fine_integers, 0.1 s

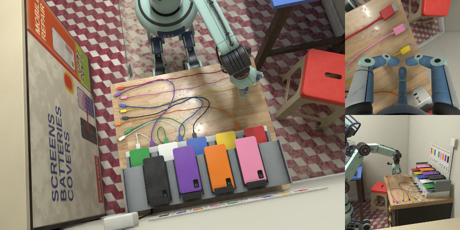R 500 237 41, -1 32 -95, 82 54 17, 17, tips 0 -16 133, 14 8 133, -14 8 133. Base. Camera 867 -41 1054, -28 -2 -96, 17 98 -7
50018,23699,4145,-13693,-26103,-4217,1655,0,-1607,13295,1417,810,13281,-1420,826,13287,0,0,0

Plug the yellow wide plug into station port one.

49729,24071,4062,-13387,-26168,-4192,1661,0,-1602,13294,1421,790,13306,-1418,821,13231,23,0,0
